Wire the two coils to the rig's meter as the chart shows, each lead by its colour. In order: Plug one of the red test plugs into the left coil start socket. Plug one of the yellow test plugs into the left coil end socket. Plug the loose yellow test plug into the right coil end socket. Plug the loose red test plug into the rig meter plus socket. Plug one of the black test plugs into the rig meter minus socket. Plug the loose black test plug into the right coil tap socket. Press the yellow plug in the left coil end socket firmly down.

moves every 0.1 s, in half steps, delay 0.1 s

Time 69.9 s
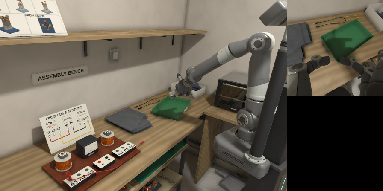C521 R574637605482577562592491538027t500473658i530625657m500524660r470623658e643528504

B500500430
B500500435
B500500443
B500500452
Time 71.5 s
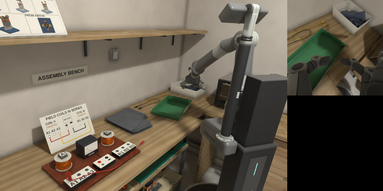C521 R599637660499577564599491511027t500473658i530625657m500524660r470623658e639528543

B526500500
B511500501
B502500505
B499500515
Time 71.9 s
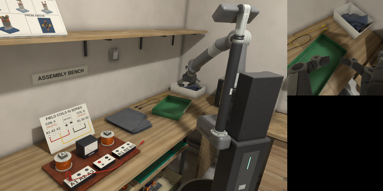C521 R597637666499577564599491512027t500473658i530625657m500524660r470623658e636528550

B499500528
R498500500 B500500539
B500500549
R498500498 B500500557
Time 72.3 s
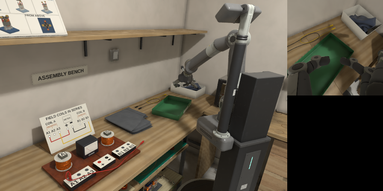C521 R581637659492577564597492523027t500473658i530625657m500524660r470623658e634528549

R498500498500498500500 B500500564
B500500570
B500500574
B500500575
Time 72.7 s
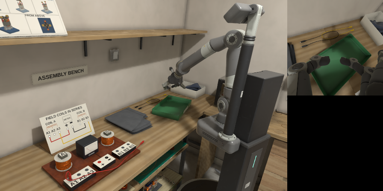C521 R553637642478577560589492544027t500473658i530625657m500524660r470623658e629528545

B500500575
B500500574
B500500571
B500500565
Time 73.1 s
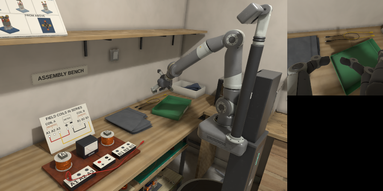C521 R529637618465577554577491563027t500473658i530625657m500524660r470623658e625528541

B500500558
B500500549
B500500540
R502500502 B500500529
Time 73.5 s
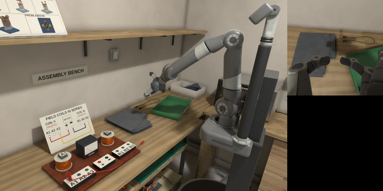C521 R516637599457577548566491574027t500473658i530625657m500524660r470623658e622528538

B500500517
R501500504500502500500 B500500506
hold
hold
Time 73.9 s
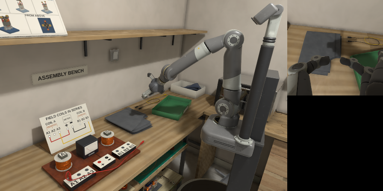C521 R514637595456577547565491576027t500473658i530625657m500524660r470623658e622528537

hold
R503500506500502500500
R506500513
R510500527500506500500
R517502540500510500500
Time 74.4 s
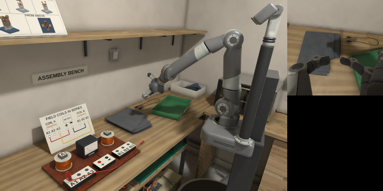C521 R515637597457577547566491575027t500473658i530625657m500524660r470623658e622528538

R523504555502512500500
R532504570502516498500
R538506585502518498500
R540510595502520500500
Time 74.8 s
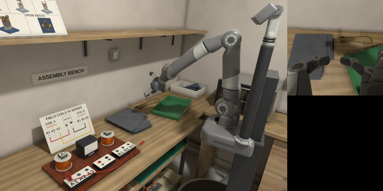C521 R521638611463577552573490567027t500473658i530625657m500524660r470623658e620529541

R543510600502522500500
R543510604502524498500
R544512606502526498500
R544516606502526498500
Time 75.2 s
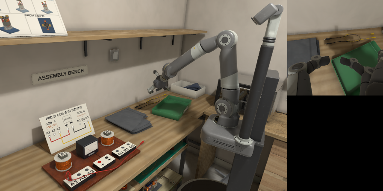C521 R531641634473577558584489553027t500473658i530625657m500524660r470623658e616531551

R546516606502524498500
R546516606504524499500
R544518606504524499500
R541520605502524498500
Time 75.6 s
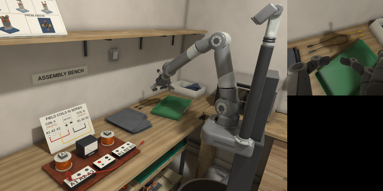C521 R541645658486576563592487537027t500473658i530625657m500524660r470623658e610535563

R541522605502524498500
R541524605502524498500
R541524605502524498500
R540526607502524498500
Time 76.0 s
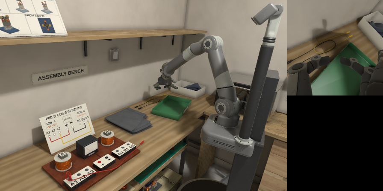C521 R551650682499577564597485519027t500473658i530625657m500524660r470623658e605543577

R539528605502524500500
R539530605504522499500
R537532603504518497500
R535534600502516498500
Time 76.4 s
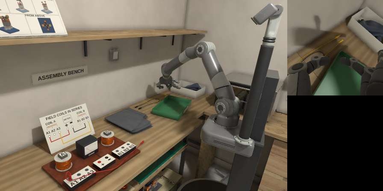C521 R560656705512576564599484501027t500473658i530625657m500524660r470623658e601556593

R533536592502512500500
R530534584502508500500
R524532573502504500500
R516530560
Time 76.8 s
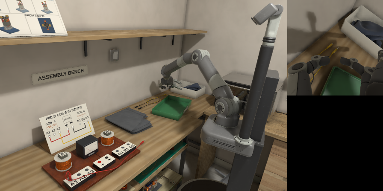C521 R568664725518576562598483492027t500473658i530625657m500524660r470623658e601571607

R511524545
R507518531
R503512518
R502508510
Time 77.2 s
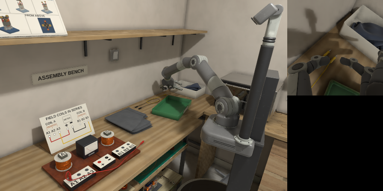C521 R571670735518576563598483492027t500473658i530625657m500524660r470623658e602578612

hold
hold
hold
hold
R497508505
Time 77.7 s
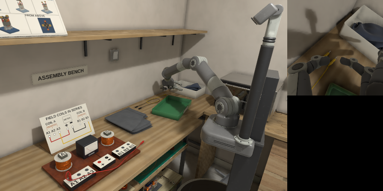C521 R571670735518575563598483493027t500473658i530625657m500524660r470623658e602578612

R491516508500502500500
R486530512
R481540517500502500500
R481546519500502502500
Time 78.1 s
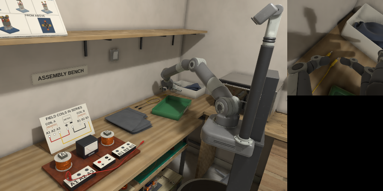C521 R569675737519576563598483492027t500473658i530625657m500524660r470623658e599586615

R481546519500502502500
R484540517
R488536514502500500500
R491528508
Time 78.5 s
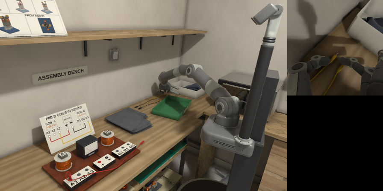C521 R565685742519576562598484490027t500473658i530625657m500524660r470623658e596597618

R496522503
R498514502
R500514500
R502514500t500499502
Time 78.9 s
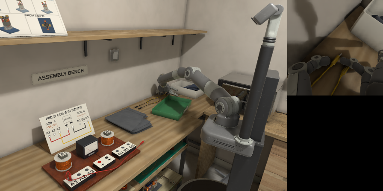C521 R564688743519575563598484490026t500475656i530625657m500524660r470623658e596600619

hold
Rt500498503
Rt500497503
Rt500501503m500495500
Rt500503502
Rm500495500
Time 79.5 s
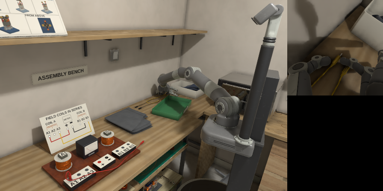C521 R564688742518575563598485490022t500476657i530625657m500522660r470623658e596599619

R506514501t500503501m500495500
Rm500499500
Rt500502501m500501500
Rt500503501
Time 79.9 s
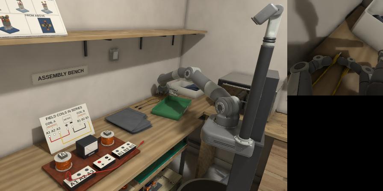C521 R563688743518575563598485490015t500480657i530625657m500518660r470623658e596600619

hold
Rt500503501
Rt500503501
Rt500498501m500499499
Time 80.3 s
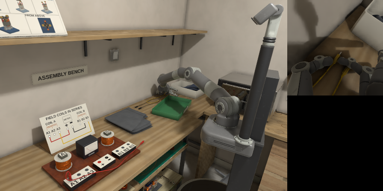C521 R564688743518575563598484490013t500483657i530625657m500519660r470623658e596600619

Rt500500499i500497503m500494497r500499500
R506510497i500496504r500498501
R504504497t500501500i500495505r500498501
R503494495i500495504r500501499
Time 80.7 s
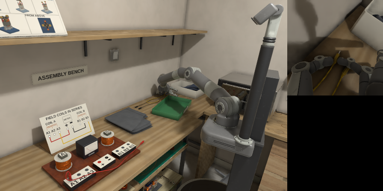C521 R564688743518575563598484490009t500483656i530622659m500515658r470618663e596600619

R505480493i500498502m500498500
R505466493t500501500m500498500
R503468493t500502500i500498502m500497500r500503498
R501482494t500503499i500498501m500497499r500502499
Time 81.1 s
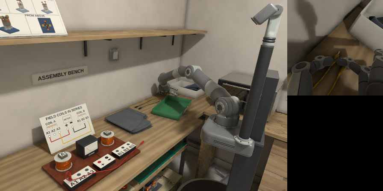C521 R565683741519575563598484490006t500483656i530620662m500513658r470616664e597594617

R500490498t500503501i500506495m500498502r500508493
Rt500503502m500498503
Rt500503502m500498502
Rt500504501m500496501
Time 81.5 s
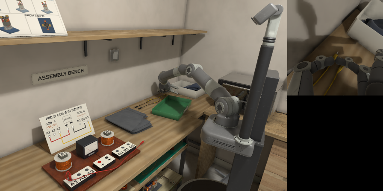C521 R565681741519575563598484490000t500487657i530624658m500510660r470622660e597593617

Rt500500499m500498499
Rt500505496i500499501m500490494r500501499
R500500500498500500500t500503497m500493495
R502500502494500501500t500496500i500500499m500503499r500502498
R503500506488500502500t500489501i500502498m500513501r500504497
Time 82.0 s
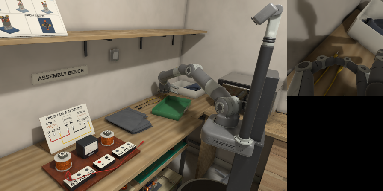C521 R565682741519576562598484490000t500488657i530623659m500507659r470621660e598594618

R501502508485500505500t500487502i500503497m500515501r500504496
R501502508481500505500t500490501i500503497r500502498e520554521
R503502508479500506500i500505496r500501499e515572520
R506502509483500505500e498576512
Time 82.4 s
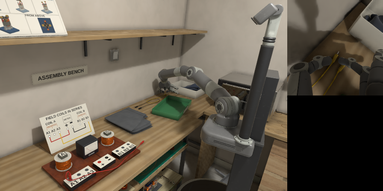C521 R565682742516584551599486492022t500476658i530621660m500521660r470624657e601606622

R505502505488500504500i500503497e485564507
R502502502494500503500
hold
R500498500500500500500
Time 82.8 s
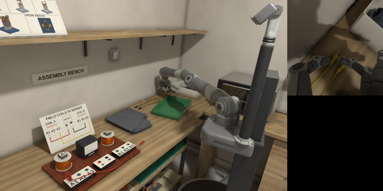C521 R566683743514588545599488494024t500475658i530625657m500523660r470625657e599615623

hold
hold
R500504500
R500510500
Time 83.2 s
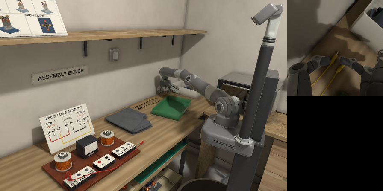C521 R566683743514588545599488494025t500475658i530625657m500523660r470625657e599615623

R502516500
R502522500
R502524500
R500524500
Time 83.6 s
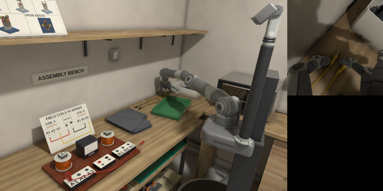C521 R566687743514588545599488494025t500475658i530625657m500523660r470625657e599617623

R500518500
R502514500
R502514500
R502514500
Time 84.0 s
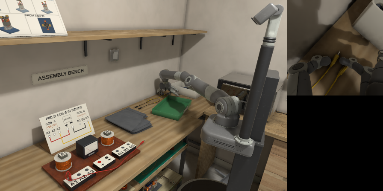C521 R566688743513588545599488493023t500476656i530625657m500523660r470625657e599617623

hold
Rt500498503
Rm500499500
Rt500503502m500495500
hold
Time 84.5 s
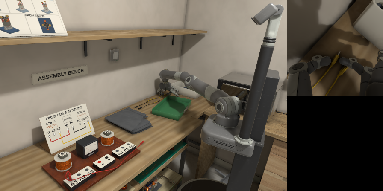C521 R566688743513588545599489493021t500476656i530625657m500521660r470625657e599618623

Rm500495500
Rt500503501m500495500
Rm500495500
Rt500497501m500495500
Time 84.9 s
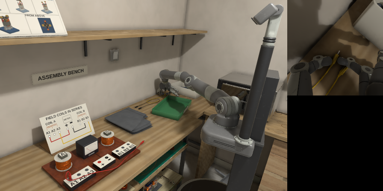C521 R566689743513588545599489493012t500480656i530625657m500515660r470625657e599618623

Rm500495500
Rt500497502m500495500
Rt500502501i500499501m500496497r500499501
Rt500508498i500494505m500488492r500494505
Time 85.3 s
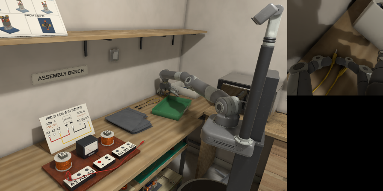C521 R566689743513588545599489493008t500479656i530625657m500510660r470624657e599618623

Rt500513495i500493506m500482487r500493506
Rt500513495i500492506m500482488r500492506
R504508499t500514494i500492506m500480487r500492506
R504504499t500514494i500492506m500479487r500492506
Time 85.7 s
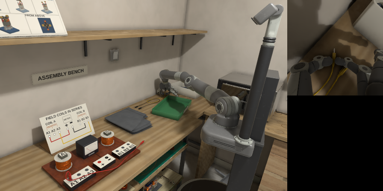C521 R566689743513588545599488493005t500481656i530616664m500509659r470617663e599618623

R502496500t500515493i500492505m500478486r500492505
R502484500i500492505r500492505
R500474500i500492505r500492505
R500470500t500512493i500492505m500480487r500492505e509490503
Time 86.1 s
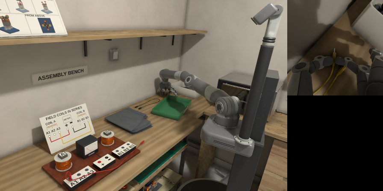C521 R566685743514588545599488493004t500482657i530606671m500510660r470608669e600616623

R500476500t500509495i500492505m500485491r500492505
R500484500t500506497i500491504m500490494r500492505
R500490500t500506496i500495502r500491504
Ri500497501r500495502
